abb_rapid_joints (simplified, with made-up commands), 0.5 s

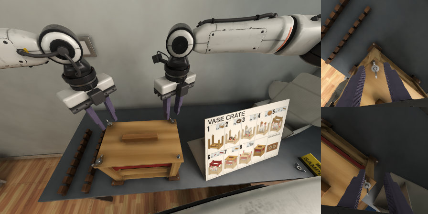R joints 110 34 -101 107 106 -85 49, 419 -121 248, 0 0 -100, 36 -93 0, 40. L joints 112 34 -103 106 -73 85 -71, 425 125 252, 0 0 -100, 65 -76 0, 40. Torso joints 390. Base. Head -12 46. Camera 148 -17 580, 68 -15 -72, -21 -98 0
T_ROB_R: MoveAbsJ [110.4,33.9,-101.4,107.0,106.4,-85.5,49.4], v10, fine, tool0;
T_ROB_R: g_MoveTo 40.4;
T_ROB_L: MoveAbsJ [111.8,34.0,-102.5,105.9,-72.8,85.1,-70.6], v10, fine, tool0;
T_ROB_L: g_MoveTo 40.1;
Set_torso [390.1];
Set_base [0.0,0.0,0.0];
Set_head [-12.1,46.0];

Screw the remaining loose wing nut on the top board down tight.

T_ROB_R: MoveAbsJ [110.0,35.1,-101.0,113.5,105.3,-84.4,50.9], v60, fine, tool0;
T_ROB_R: g_MoveTo 40.1;
Set_base [0.0,-0.1,0.0];
